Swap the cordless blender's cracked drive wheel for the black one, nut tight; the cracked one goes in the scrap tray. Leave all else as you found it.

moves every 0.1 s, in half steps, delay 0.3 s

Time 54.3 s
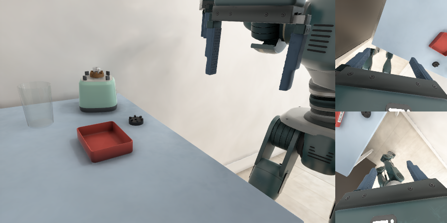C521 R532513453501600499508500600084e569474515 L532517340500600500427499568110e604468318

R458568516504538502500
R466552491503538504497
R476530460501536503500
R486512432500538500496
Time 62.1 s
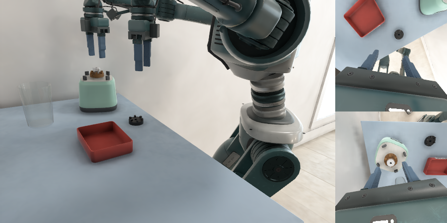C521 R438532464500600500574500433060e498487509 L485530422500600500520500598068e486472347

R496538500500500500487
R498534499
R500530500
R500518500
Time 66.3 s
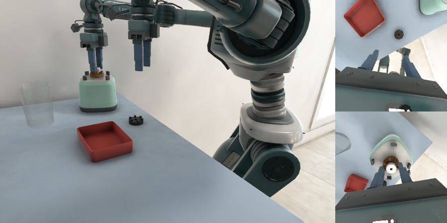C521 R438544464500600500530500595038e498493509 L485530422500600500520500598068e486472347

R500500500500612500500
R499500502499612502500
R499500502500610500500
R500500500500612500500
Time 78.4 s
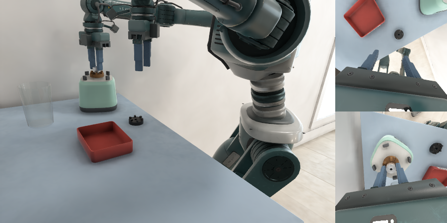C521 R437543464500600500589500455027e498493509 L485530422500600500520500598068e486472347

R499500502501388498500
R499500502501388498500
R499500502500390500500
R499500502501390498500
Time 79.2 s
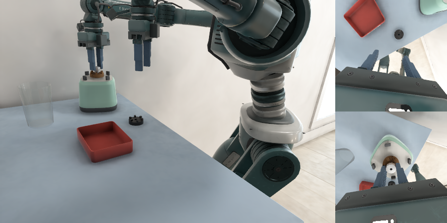C521 R437543464500600500537500593027e498493509 L485530422500600500520500598068e486472347

R500500500500434500500
R500500500501476498511
hold
R500500500500500500500
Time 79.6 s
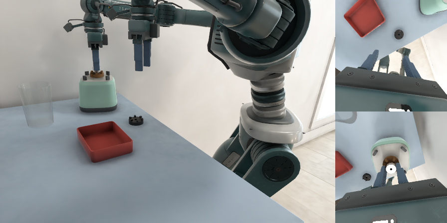C521 R437543464500600500459500591027e498493509 L485530422500600500520500598068e486472347

hold
hold
hold
R501500498500546500500
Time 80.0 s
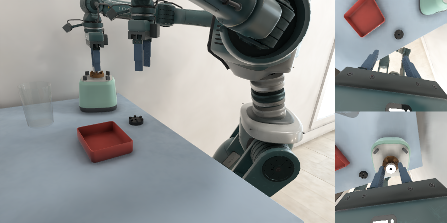C521 R437543464500600501457500590038e498493509 L485530422500600500520500598068e486472347

R500500500500592500500
R500500500500610500500
R500500500500612500500
R500500500500612500500
R500500500500612500500
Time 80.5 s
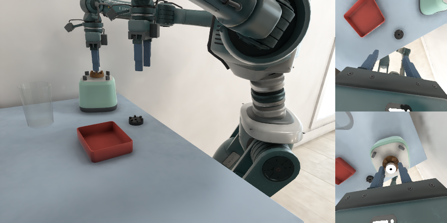C521 R437543464500600500499500600038e498493509 L485530422500600500520500598068e486472347

R500500500502612501500
R500500500502612501500
R498500499500610500500
R500500500499612502500
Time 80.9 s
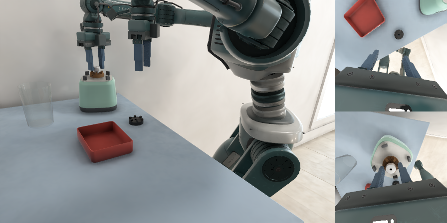C521 R437543464501600500566500575038e498493509 L485530422500600500520500598068e486472347

R500500500502612501500
R500500500502610501500
R500500500500610500500
R500500500500612500500
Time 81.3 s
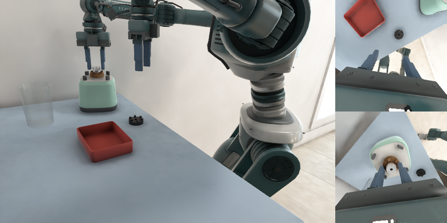C521 R437543464500600499600500501038e498493509 L484530422500600500520500598068e486472347

R500500500500612500500
R500500500502612501500
R500500500502612501500
R500500500500612500500
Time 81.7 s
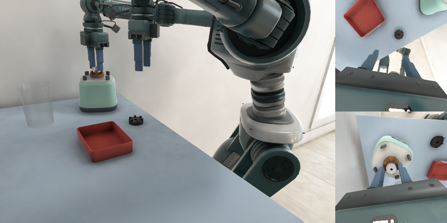C521 R437543464500600500569500427038e498492509 L485530422500600500520500598068e486472347

R500500500500610500500
R500500500500610500500
R500500500502612501500
R500500500502612501500
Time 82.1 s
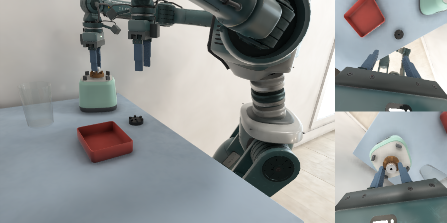C521 R437543464500600500492500400038e498492509 L485530422500600500520500598068e486472347

R500500500500612500500
R500500500500612500500
R500500500500612500500
R500500500502610501500
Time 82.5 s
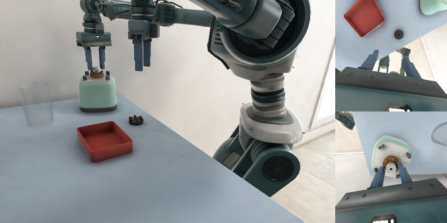C521 R437543464500600500415500447038e498492509 L485530422500600500520500598068e486472347

R500498500502612501500
R500500500500604500500
R500500500500566500500
R500500500500524500500e500508500
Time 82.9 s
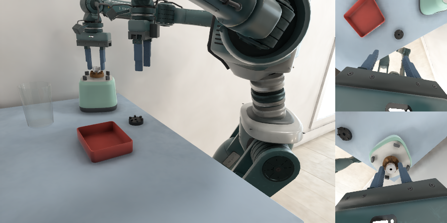C521 R437543464500600500401500516038e498492509 L485530422500600500520500598068e486472347

hold
R500500500500500500462
L500500500
hold
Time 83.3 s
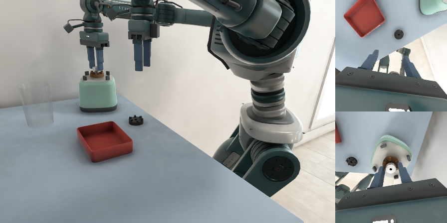C521 R437543464500600501422500562038e498492509 L485530422500600500520500598068e486472347

hold
R500502500500492500500
R500502500500454500500
R500500500500412500500
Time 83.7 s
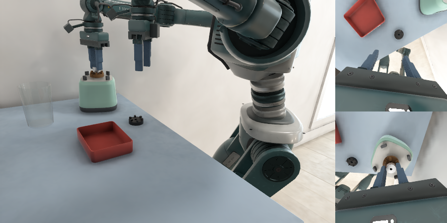C521 R437543464500600500422500562027e498493509 L485530422500600500520500598068e486472347

R499500502500392500500
R499500502498388499500
R500500500498388499500
R500500500500388500500
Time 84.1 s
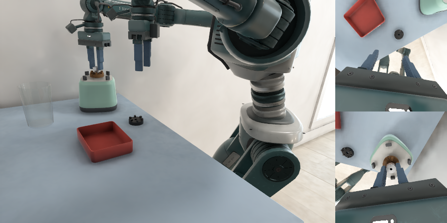C521 R437543464500600501406500533027e498493509 L485530422500600500520500598068e486472347

R500500500500390500500
R499500502501390498500
R499500502501388498500
R500500500500388500500
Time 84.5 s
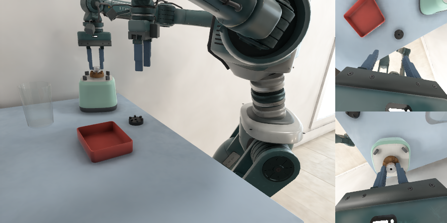C521 R437543464499600500412500452027e498493509 L485530422500600500520500598068e486472347

R500500500500388500500
R500500500501388498500
R500500500500390500500
R500500500500390500500
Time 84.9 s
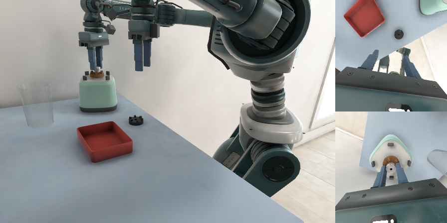C521 R437543464499600500486500401027e498493509 L485530422500600500520500598068e486472347

R500500500500388500500
R500500500500386500500
R500500500500388500500
R500500500501388498500
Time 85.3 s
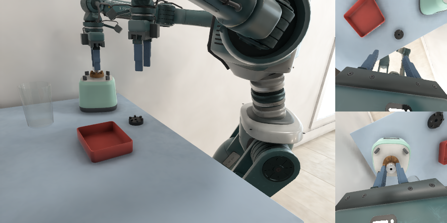C521 R437543464499600500555500416027e498493509 L485530422500600500520500598068e486472347

R500500500501388498500
R500500500498388499500
R500500500498390499500
R500500500501388498500
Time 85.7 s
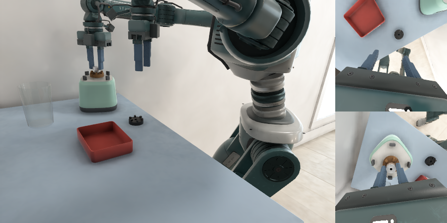C521 R437543464500600500599500485027e498493509 L485530422500600500520500598068e486472347

R500500500501388498500
R500500500500388500500
R500500500501388498500
R499500502501388498500
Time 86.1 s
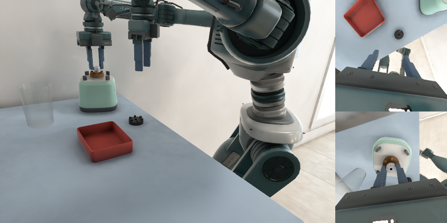C521 R437543464500600500578500563027e498493509 L485530422500600500520500598068e486472347

R500500500500388500500
R500500500500396500500
R500500500500434500500
R500500500500474500511
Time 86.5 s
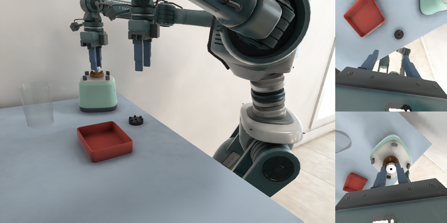C521 R437543464500600500506500600027e498493509 L485530422500600500520500598068e486472347

hold
hold
R500500500
hold
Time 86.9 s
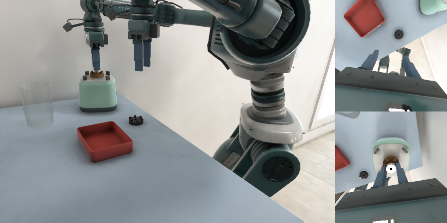C521 R437543464500600500457500590030e498492509 L485530422500600500520500598068e486472347

hold
R500500500500546500500
R500500500500594500500
R500500500500612500500
R500500500500610500500
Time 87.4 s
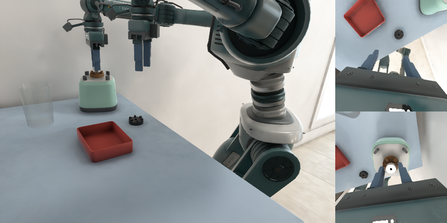C521 R437543464500600500460500592038e498492509 L485530422500600500520500598068e486472347

R500500500500612500500
R500500500500610500500
R500500500500612500500
R500500500500612500500
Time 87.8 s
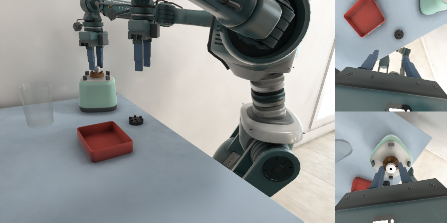C521 R437543464500600500549500587038e498492509 L485530422500600500520500598068e486472347

R500500500500612500500
R500500500502610501500
R500502500502610501500
R500500500500612500500
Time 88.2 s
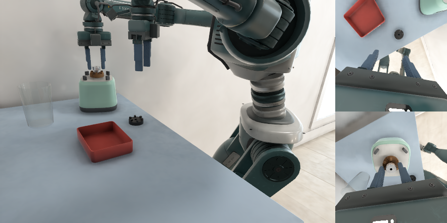C521 R437543464500600499595500532038e498492509 L485530422500600500520500598068e486472347

R500500500500612500500
R500500500500612500500
R500500500500612500500
R500500500500612500500
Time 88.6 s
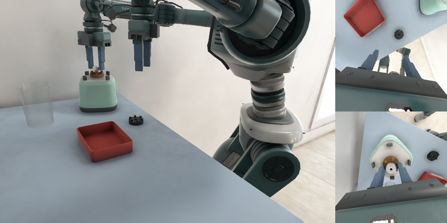C521 R437543464500600500588500452038e498492509 L485530422500600500520500598068e486472347

R500500500502610501500
R500500500502612501500
R500500500500612500500
R500500500500612500500
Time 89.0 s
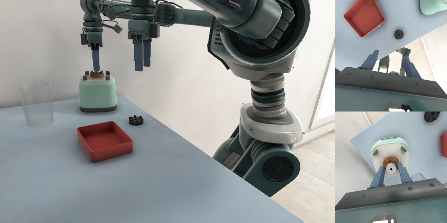C521 R437543464500600500513500401038e498492509 L485530422500600500520500598068e486472347

R499500502500610500500
R500500500502612501500
R500500500502612501500
R500500500500612500500
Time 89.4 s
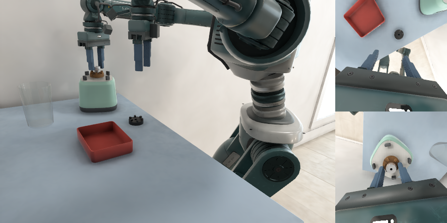C521 R437543464500600500436500423038e498492509 L485530422500600500520500598068e486472347

R500500500500612500500
R500502500500612500500
R500502500500610500500
R500500500500604500500
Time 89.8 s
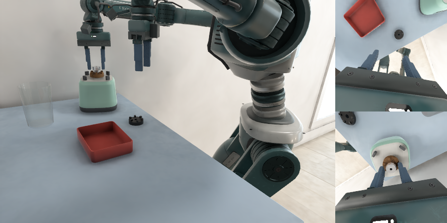C521 R437543464500600500401500486038e498492509 L485530422500600500520500598068e486472347

R500500500500566500500
R500500500500524500500
hold
R500500500500500500462
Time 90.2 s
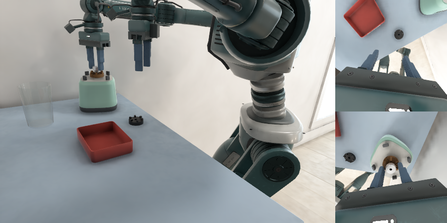C521 R437543464500600500419500558038e498492509 L485530422500600500520500598068e486472347

hold
hold
hold
R500500500500492500500
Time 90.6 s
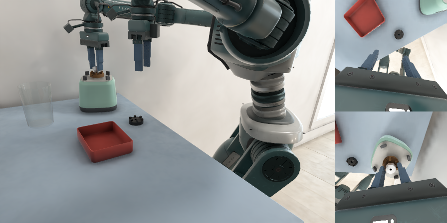C521 R437543464500600500422500562030e498492509 L485530422500600500520500598068e486472347

R500500500500454500500
R500500500500412500500
R500500500500392500500
R500500500500388500500
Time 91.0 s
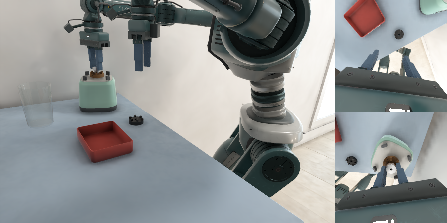C521 R437543464500600500418500557027e498492509 L485530422500600500520500598068e486472347

R500500500500388500500
R500500500500388500500
R500500500500388500500
R500500500500388500500
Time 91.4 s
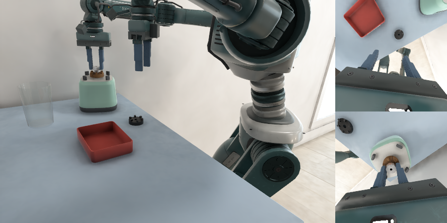C521 R437543464500600500402500482027e498492509 L485530422500600500520500598068e486472347

R500500500500388500500
R500500500499388497500
R500500500499388497500
R500500500500388500500
